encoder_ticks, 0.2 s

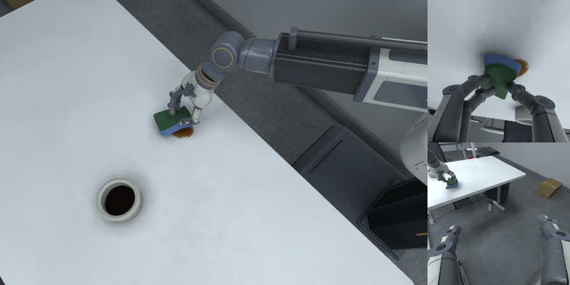R joints 3 86 15 53 -60 11, 605 -29 216, 49 66 -56, 83 -55 8, 126, tips 0 -75 146, 12 74 147, -12 74 147. L joints 28 77 139 -21 -55 -30, 581 539 50, 20 45 -87, -97 21 -12, 20, tips 0 20 146, 12 -22 148, -12 -11 146. Torso joints 616. Camera 270 745 726, 25 -30 -92, -68 -73 5
2081,3024,15,2646,1364,2173,126,0,-75,146,12,74,147,-12,74,147,2371,2928,139,1807,1423,1709,20,0,20,146,12,-22,148,-12,-11,146,616

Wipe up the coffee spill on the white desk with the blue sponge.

2081,3024,15,2646,1364,2173,126,0,-75,146,12,74,147,-12,74,147,2371,2929,139,1807,1422,1709,5,0,18,145,12,-16,146,-12,-12,146,616
